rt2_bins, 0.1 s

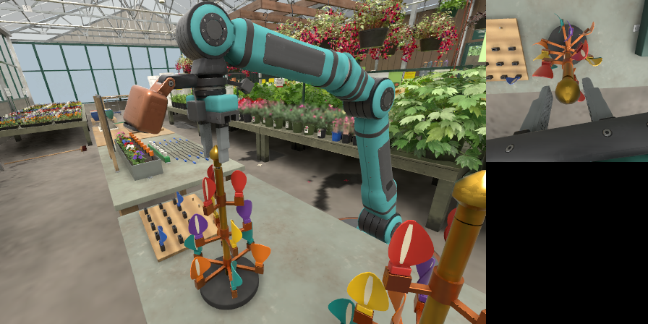R 748 -297 363, 0 0 -100, 17 99 0, 42. Base. Camera 1072 18 509, -75 -56 -35, -58 81 -5

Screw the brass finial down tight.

0 128 128 128 128 128 170 159 128 128 128
